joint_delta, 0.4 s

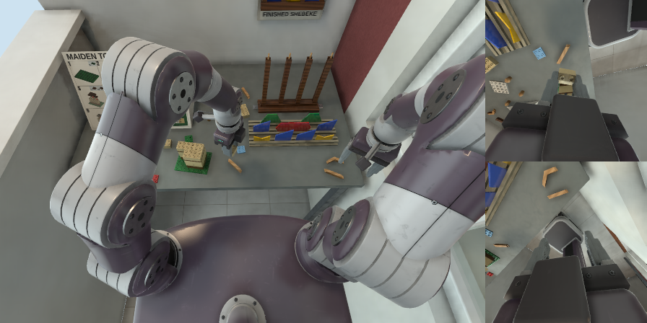R joints 35 -13 41 114 0 38 0, 277 -345 220, 2 0 -100, -58 -82 -1, 71. L joints -28 20 29 96 0 34 -91, 394 8 156, 1 0 -100, -87 49 0, 31. Torso joints 692. Base. Camera 0 -10 789, 47 -2 -88, -6 -100 0

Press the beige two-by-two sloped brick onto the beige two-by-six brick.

R501499500501499500500500 L500498500502501499499469 B550534607
